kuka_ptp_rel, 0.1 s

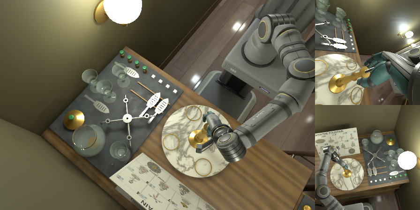R joints -43 67 -71 66 30 104 121, 493 6 233, 0 0 -100, -77 -64 0, 42, tips 12 12 105, 21 66 105, 6 66 106. Torso joints 586. Base. Camera 770 -11 1044, -27 -21 -94, -61 79 0

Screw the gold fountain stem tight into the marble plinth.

PTP_REL {A1 -4.85, A2 -2.79, A3 -0.46, A4 6.62, A5 -2.86, A6 -8.78, A7 -7.95}
GRIP(44.1)
